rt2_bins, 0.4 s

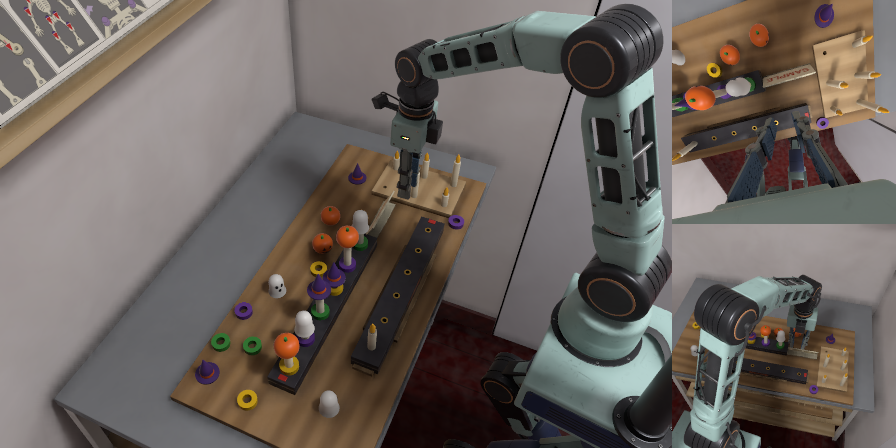R 459 -118 191, 0 1 -100, 13 -99 -1, 30. Base. Camera 90 715 1035, 38 -57 -73, -84 -54 -1

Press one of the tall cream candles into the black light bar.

0 150 55 131 128 128 128 200 128 128 128
